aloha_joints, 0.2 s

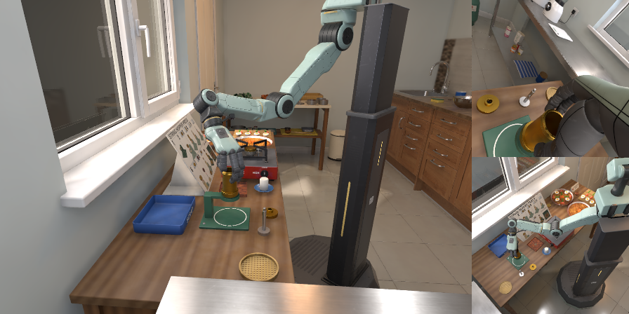R joints -78 44 60 38 -100 -80, 85 649 177, -1 1 -100, -97 24 1, 55, tips 19 19 149, 31 93 150, 8 93 150, -13 49 79. Torso joints 710. Base. Camera -546 1249 561, 66 -66 -35, -71 -71 -1
[-1.368, 0.767, 1.054, 0.666, -1.738, -1.389, 0.48, 0.019, 0.019, 0.149, 0.031, 0.093, 0.150, 0.008, 0.093, 0.150, -0.013, 0.049, 0.079, 0.710, 0.000, 0.000, 0.000]

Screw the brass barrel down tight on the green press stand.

[-1.377, 0.864, 0.867, 0.665, -1.794, -1.611, 0.48, 0.019, 0.019, 0.149, 0.031, 0.093, 0.150, 0.008, 0.093, 0.150, -0.013, 0.049, 0.079, 0.710, 0.000, 0.000, 0.000]
